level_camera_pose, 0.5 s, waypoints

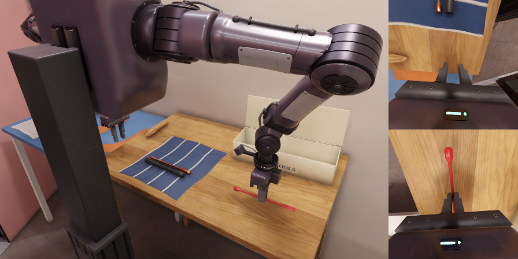R 182 604 652, 1 100 0, 55 -1 84, 6. L -349 561 1000, 0 100 0, -58 0 -81, 26. Base. Camera 659, -3 48 88, 100 5 0
R546651413501600500555499584006 L413640500500600500442500419026 B500500500

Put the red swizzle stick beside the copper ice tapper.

R546650413500600500555500584000
